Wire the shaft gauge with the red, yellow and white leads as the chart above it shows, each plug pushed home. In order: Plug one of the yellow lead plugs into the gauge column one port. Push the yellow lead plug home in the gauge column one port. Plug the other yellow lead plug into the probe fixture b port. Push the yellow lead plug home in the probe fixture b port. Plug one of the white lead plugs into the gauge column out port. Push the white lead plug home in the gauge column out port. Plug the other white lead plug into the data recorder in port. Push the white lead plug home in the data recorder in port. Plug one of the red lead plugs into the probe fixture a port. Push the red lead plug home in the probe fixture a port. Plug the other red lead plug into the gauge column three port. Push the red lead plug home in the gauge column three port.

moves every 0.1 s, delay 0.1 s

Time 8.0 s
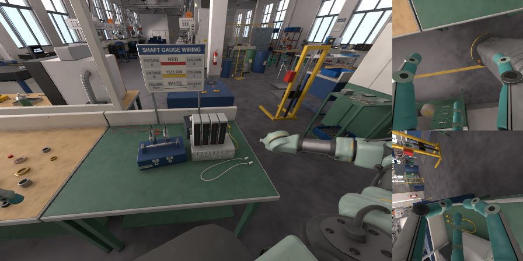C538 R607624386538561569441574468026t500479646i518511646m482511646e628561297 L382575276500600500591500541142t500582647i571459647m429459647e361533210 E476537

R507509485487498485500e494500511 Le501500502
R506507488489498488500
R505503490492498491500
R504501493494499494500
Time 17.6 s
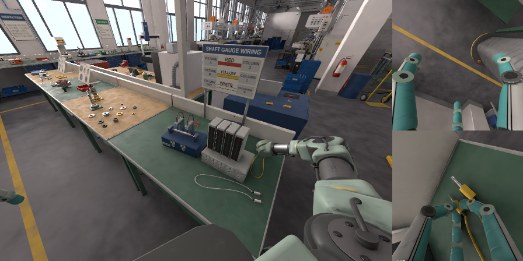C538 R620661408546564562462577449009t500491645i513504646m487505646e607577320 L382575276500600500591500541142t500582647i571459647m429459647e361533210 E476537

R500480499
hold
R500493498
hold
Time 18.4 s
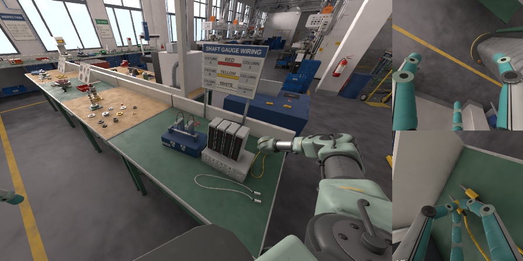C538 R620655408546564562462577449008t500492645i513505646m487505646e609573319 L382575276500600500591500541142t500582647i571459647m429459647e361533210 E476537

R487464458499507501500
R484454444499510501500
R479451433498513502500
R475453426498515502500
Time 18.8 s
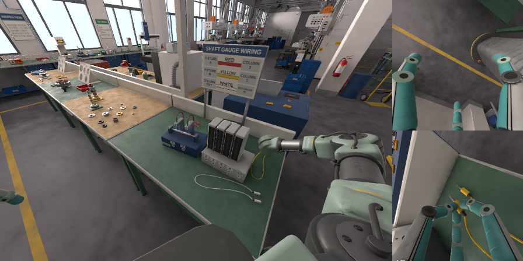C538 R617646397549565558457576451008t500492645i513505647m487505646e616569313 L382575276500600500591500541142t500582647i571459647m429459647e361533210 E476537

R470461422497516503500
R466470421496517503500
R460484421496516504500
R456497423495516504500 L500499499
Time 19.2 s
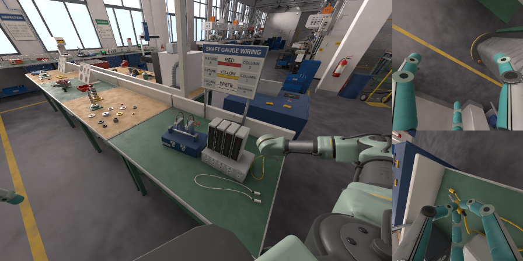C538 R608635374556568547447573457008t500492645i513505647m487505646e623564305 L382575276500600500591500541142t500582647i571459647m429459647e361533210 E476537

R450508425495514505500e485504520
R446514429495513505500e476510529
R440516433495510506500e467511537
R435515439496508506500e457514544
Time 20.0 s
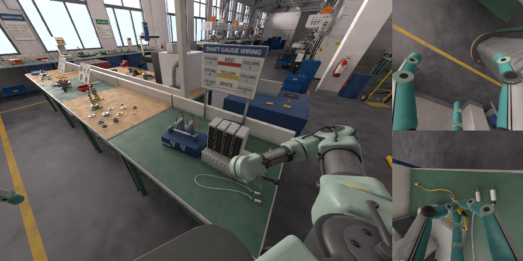C538 R572641337554578530431562463008t500492645i513505647m487505646e607568322 L382575276500600500591500541142t500582647i571459647m429459647e361533211 E476537

R414505513498494502500
R415506526499491500500
R419507537501489498500e422514525
R421509544503487496500e426520517
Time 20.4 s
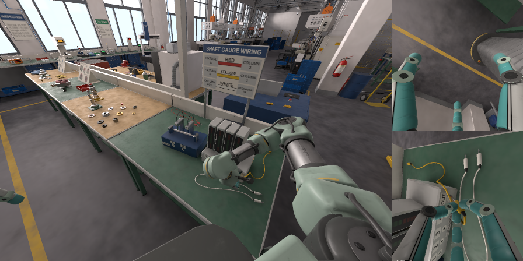C538 R546643341551580532432560458008t500492645i513505647m487505646e583569336 L382575276500600500591500541142t500582647i571459647m429459647e362532210 E476537

R424512548506484494500
R426514549508482492500
R432515545510480491500
R440515538511481490500
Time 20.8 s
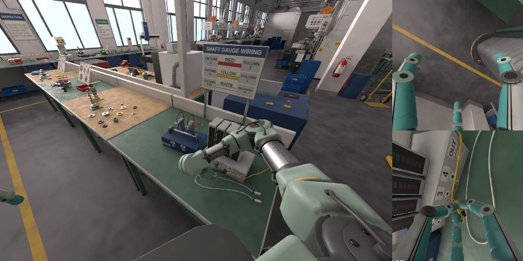C538 R526646354551576542442566452008t500492645i513505647m487505646e560575341 L382575276500600500591500541142t500582647i571459647m429459647e362533210 E476537

R452513529511483491500
R464510520510485492500
R478506512
hold
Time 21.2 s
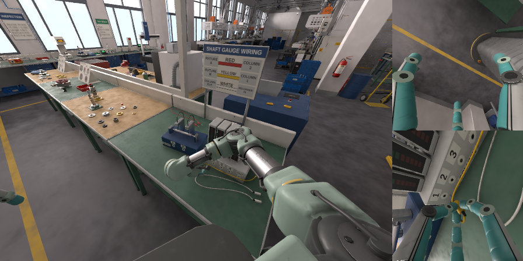C538 R509651366549564559460577450008t500492645i513505647m487505646e545583340 L382576276500600500591500541142t500582647i571459647m429459647e362533210 E476537

hold
hold
R501499499501499500500
hold
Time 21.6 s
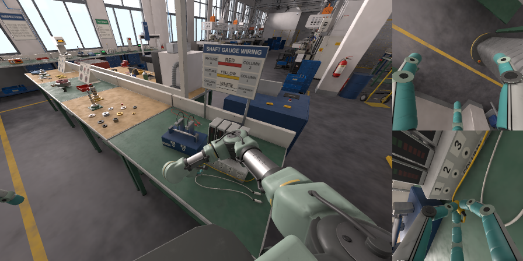C538 R506651367548562562462578450008t500492645i513505647m487505646e542585339 L382575276500600500591500541142t500582647i571459647m429459647e362533210 E476537

hold
R502496498497505503500
R502493498494511505500
R503488498490519509500
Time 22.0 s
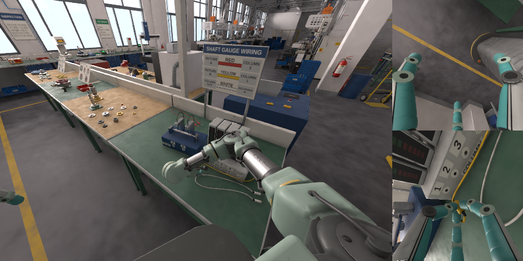C538 R507652367547562562462578451008t500492645i513505647m487505646e542585339 L382576276500600500591500541142t500582647i571459647m429459647e362533210 E476537

R504485497488525512500
R505483496487529515500e510484505
R506481495487531518500
R507481494488532519500
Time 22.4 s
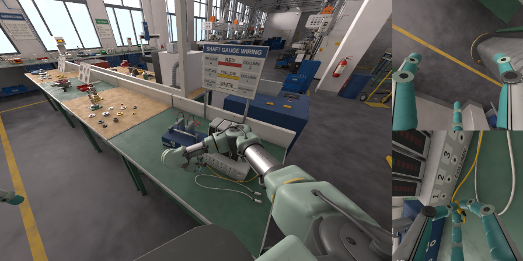C538 R507648366552573544444568453008t500492645i513505647m487505646e543580341 L382576276500600500591500541142t500582647i571459647m429459647e362533210 E476537

R507481494489533520500
R507482494491533520500
R507483493493532521500
R507484494495529520500
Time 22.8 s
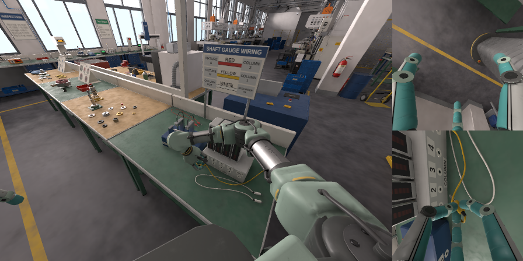C538 R509643363545588515416547473008t500492645i513505647m487505646e549575342 L382575276500600500591500541142t500582647i571459647m429459647e362533210 E476537

R506485494497526518500
R506488495498521514500
R505490496499516511500
R503494497499510507500
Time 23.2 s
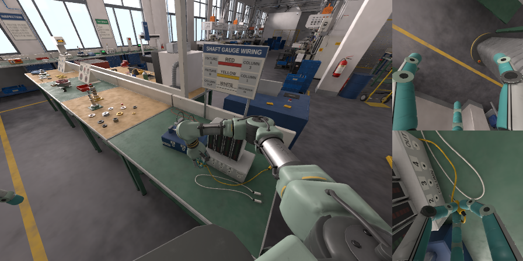C538 R510639361530595502405530495008t500492645i513505647m487505646e559572342 L382575276500600500591500541142t500582647i571459647m429459647e362533210 E476537

R502496498
hold
hold
hold
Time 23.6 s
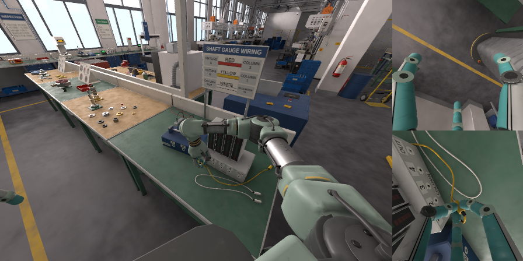C538 R510638360526597500403526502008t500492645i513505647m487505646e562571342 L382575276500600500591500541142t500582647i571459647m429459647e362533210 E476537

hold
hold
R503499499
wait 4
R499498498500502502500
R496496497500505505500
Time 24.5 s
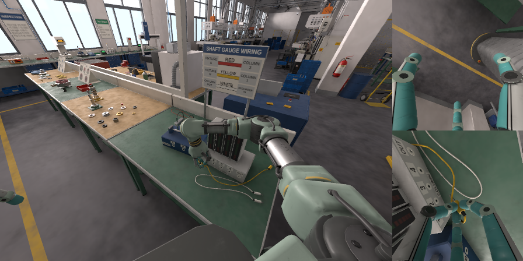C538 R511639360526597500403526501008t500492645i513505647m487505646e563571341 L382575276500600500591500541142t500582647i571459647m429459647e362533210 E476537

R493494495501509508500
R491493494501511511500
R489493492502513513500
R489493492502513514500
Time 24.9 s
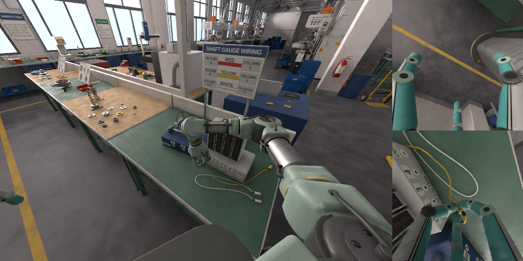C538 R509638359520598499402520508008t500492645i513505647m487505646e565571341 L382575276500600500591500541142t500582647i571459647m429459647e362533210 E476537

R489493492502513513500
R490493493502512512500
R492494494501510509500
R494495495501507507500
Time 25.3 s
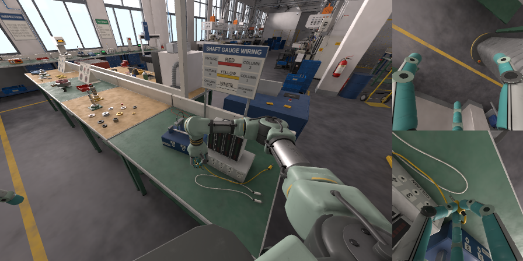C538 R505636357506600499403506522008t500492645i513505647m487505646e569572340 L382575276500600500591500541142t500582647i571459647m429459647e362533210 E476537

hold
R498497498501502503500
R500498499
hold
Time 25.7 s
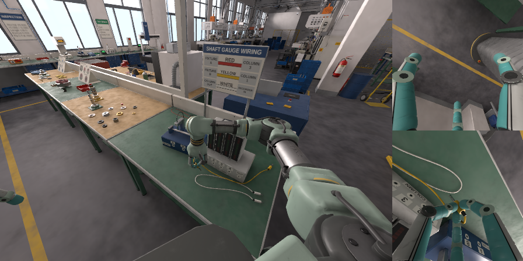C538 R503635356500600500404500528008t500492645i513505647m487505646e571572340 L382575276500600500591500541142t500582647i571459647m429459647e362533210 E476537

hold
hold
R500498500498499494500
R500497500496498487500
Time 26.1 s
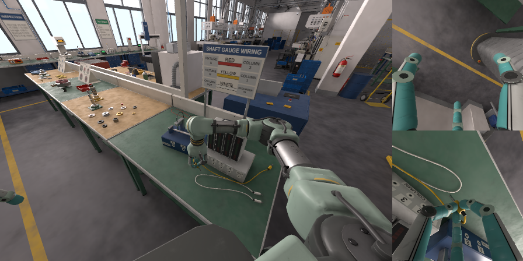C538 R503635356500600500404500528008t500492645i513505647m487505646e571572340 L382575276500600500591500541142t500582647i571459647m429459647e362533210 E476537

R499495502493495477500
R498494503491492470500
R497493504490488466500
R497493505490483466500
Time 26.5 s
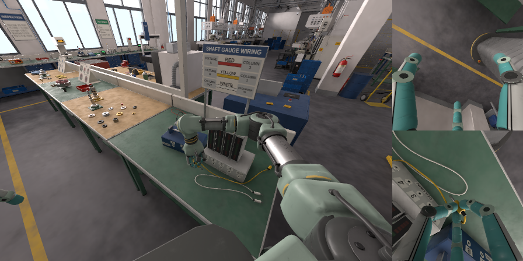C538 R503634357522597493405523522008t500492645i513505647m487505646e560568342 L382575276500600500591500541142t500582647i571459647m429459647e362533210 E476537

R498493505491478467500
R499494505492474470500
R500496505494471473500
R501497505495468476500e450499491
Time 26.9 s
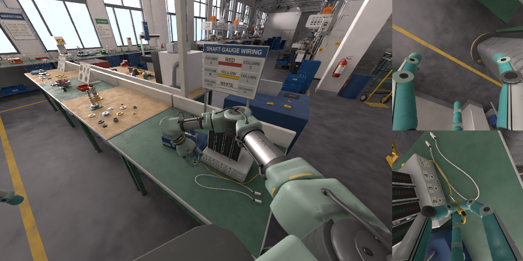C538 R503633358554584493416554498008t500492645i513505647m487505646e539563343 L382575276500600500591500541142t500582647i571459647m429459647e362533210 E476537

R502499505497465479500e461498492
R502501505499463481500e472499493
R503503504501462484500e487505496
R504505504503461487500e498510499
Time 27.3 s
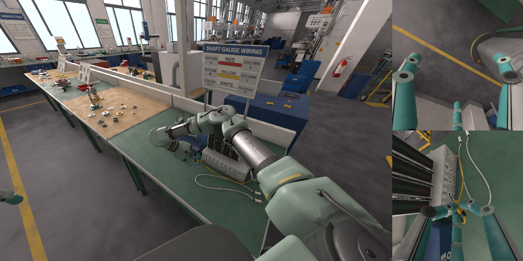C538 R504632361570571510433569473008t500492645i513505647m487505646e526561341 L382575276500600500591500541142t500582647i571459647m429459647e362532210 E476537

R505510504504461491500e507511501
R507515505506461495500e517517503
R508525506508464501500e531527504
R509534506509469506500e541540503
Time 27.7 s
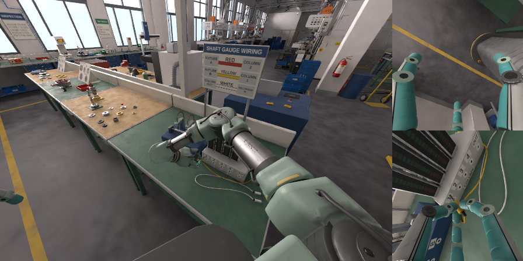C538 R505635364566561544460578452008t500492645i513505647m487505646e527563341 L382575276500600500591500541142t500582647i571459647m429459647e362533210 E476537

R509540504508479509500e539546500
R507538503506489509500e529545496
R505532502504496507500
R504525501
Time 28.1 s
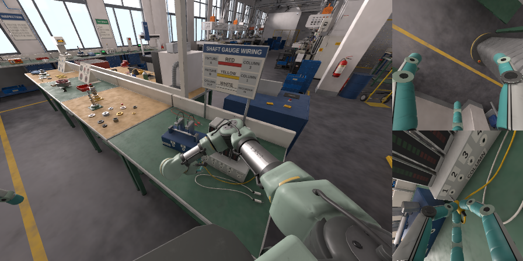C538 R506647366549561562465579449008t500492645i513505647m487505646e537575341 L382575276500600500591500541142t500582647i571459647m429459647e362533210 E476537

R503516500
R502508500501500501500
hold
hold
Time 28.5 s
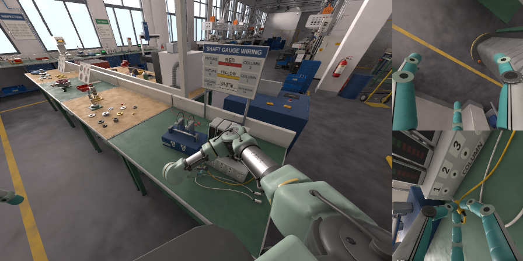C538 R507652366548562563463579450008t500492645i513505647m487505646e540582340 L382575276500600500591500541142t500582647i571459647m429459647e362533210 E476537

hold
hold
R501498499500500501500
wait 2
R502498499
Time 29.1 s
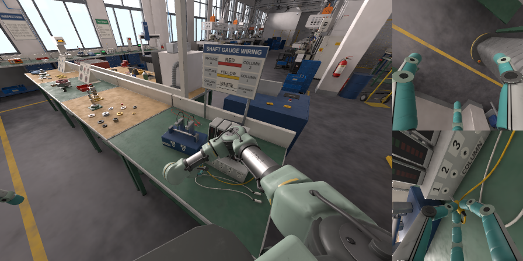C538 R507652366547562563463579450008t500492645i513505647m487505646e540582340 L382575276500600500591500541142t500582647i571459647m429459647e362533210 E476537

hold
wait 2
R504499504501500500500
R507499508501499499500
R509499510
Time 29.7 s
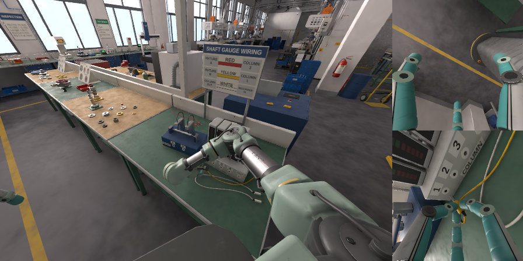C538 R507652367547562563463579451008t500492645i513505647m487505646e541582340 L382575276500600500591500541142t500582647i571459647m429459647e362533210 E476537

R509499510
R507499509501500500500
R506500508
R506500508
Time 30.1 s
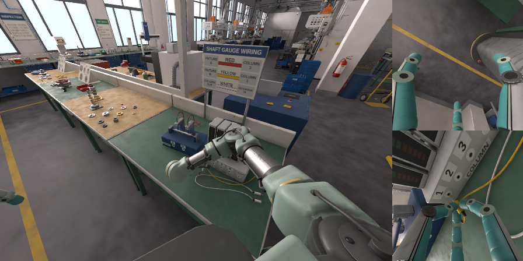C538 R509652370547561564464579451008t500492645i513505647m487505646e543582340 L382575276500600500591500541142t500582647i571459647m429459647e362533210 E476537

R507499508
R507499508
R507499506
R505499504
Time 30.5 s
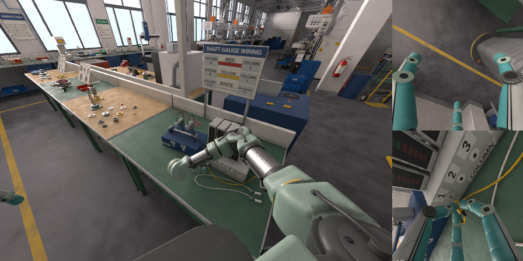C538 R511652372547561564464580452008t500492645i513505647m487505646e545583340 L382575276500600500591500541142t500582647i571459647m429459647e362533210 E476537

hold
hold
hold
Rm510496496
hold
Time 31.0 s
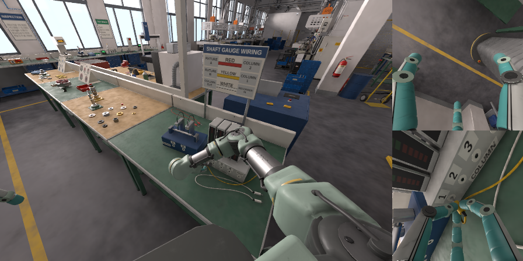C538 R512652374547561564464579451008t500492645i513505647m487506646e546583340 L382575276500600500591500541142t500582647i571459647m429459647e362533210 E476537

Rt500502499i493497497m507497497
Rt500501500i498499499m503499499
Rt500499500i501500500m499500500
Rt500497500i502501500m498501500
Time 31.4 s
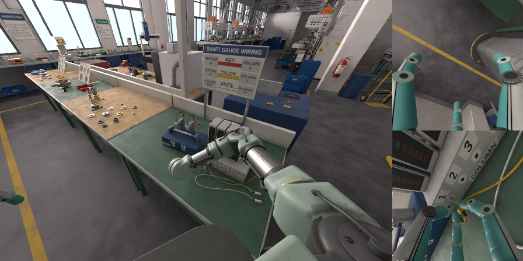C538 R512652374547561564464579451008t500493645i513505647m487506646e546583340 L382575276500600500591500541142t500582647i571459647m429459647e362533210 E476537

Rt500496500i503502499m497502499
Rt500495500i504503499m496503499
Rt500493501i502503500m497503500
Rt500493502m499502501
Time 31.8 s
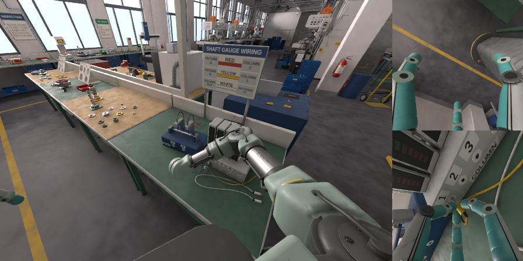C538 R512653374547561564464580452015t500489645i516507646m484507646e546583340 L382575276500600500591500541142t500582647i571459647m429459647e362533210 E476537

R500499498
R500502497503500498500t500497501
R499505496506499495500
R499507496508499494500
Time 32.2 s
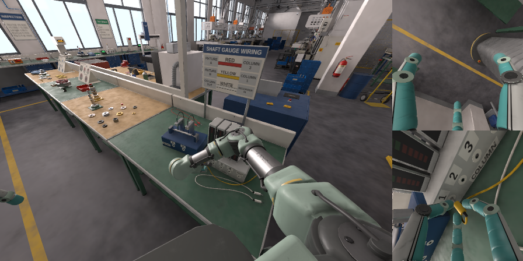C538 R512653374547561564464580452022t500482646i517509647m483509647e546583340 L382575276500600500591500541142t500582647i571459647m429459647e362533210 E476537

R499507496509499494500
R499505497
R500502497504500497500t500504500i496499500m504498500
Rt500505500i495498500m505498500
